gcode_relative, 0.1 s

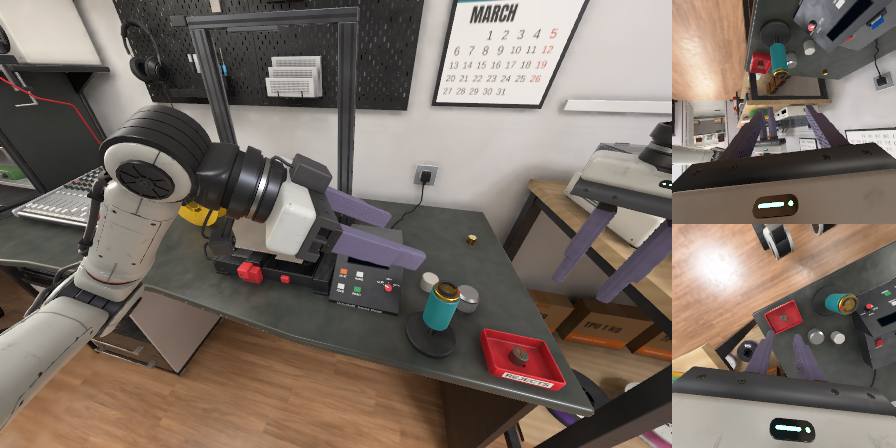R 450 -270 958, 0 0 -100, 58 82 0, 36. L 411 -2 1020, 40 -78 -48, 89 45 0, 80. Base. Camera 157 20 1201, 81 19 -55, 22 -97 0

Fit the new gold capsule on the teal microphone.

T1 G91 G1 X0.5 Y0.1 Z0.0
M100 (base) 2.6 0.0 0.5
